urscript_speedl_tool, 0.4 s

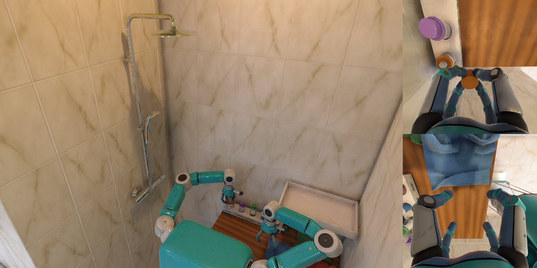R 355 1170 922, 0 100 0, -96 0 -29, 81, tips 0 -47 123, 47 0 123, 0 47 123, -47 0 123. L 172 1213 1244, 1 100 -1, 28 -1 -96, 21, tips 0 16 122, 16 0 122, 0 -19 122, -18 0 122. Base. Camera 1357, 0 49 87, 100 0 0

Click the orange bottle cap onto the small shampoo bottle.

speedl(in_tool([0.000, 0.000, 0.000, 0.00, 0.00, 0.00]), a=5) # right
rq_move(90) # right
set_thumb([0.000, 0.000, 0.000]) # right
set_index([0.000, 0.000, 0.000]) # right
set_middle([0.000, 0.000, 0.000]) # right
set_ring([0.000, 0.000, 0.000]) # right
speedl(in_tool([0.103, -0.103, 0.003, 0.01, 0.00, 0.00]), a=5) # left
rq_move(242) # left
set_thumb([0.000, 0.000, 0.000]) # left
set_index([0.000, 0.000, 0.000]) # left
set_middle([0.000, 0.000, 0.000]) # left
set_ring([0.000, 0.000, 0.000]) # left
set_base([0.000, 0.000, 0.000])
